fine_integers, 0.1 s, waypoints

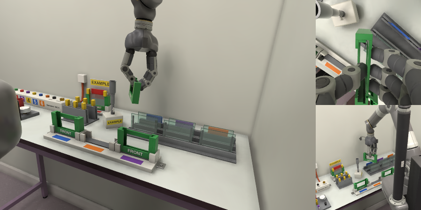R 573 130 206, -5 4 -100, 79 -62 -6, 0, tips 0 -12 175, 30 10 178, 0 10 178, -30 10 178. Camera 98 -325 328, 76 58 -30, 62 -78 7
57347,13021,20561,-27732,-13501,396,0,0,-1182,17526,3034,987,17799,0,989,17760,-3034,963,17787

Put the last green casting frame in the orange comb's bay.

48563,13860,20712,-22994,-20861,556,50,0,612,16635,3034,-83,17325,0,120,17417,-3034,-14,17350
